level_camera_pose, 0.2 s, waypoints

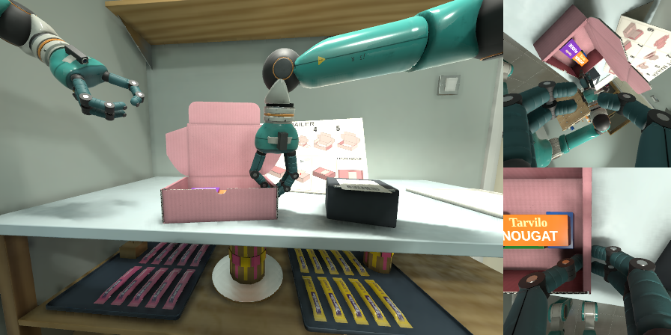R 48 88 376, -3 97 24, 99 0 14, 4, tips 0 -11 144, 12 11 145, -12 10 145. L -266 -91 385, 77 62 17, 29 -57 76, 22, tips 0 20 129, 12 -19 131, -12 -19 131. Base. Head -8 6. Camera 948, 0 10 99, 100 0 0
R512522344497597524599500514004t500500500i500500500m500500500 L434477346577562517529443576022t500500500i500500500m500500500 B500500500 E500500

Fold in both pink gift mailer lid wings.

R512522344497597524599500514000t500518491i500486494m500486494 L438476352584553511518453586022t500500499
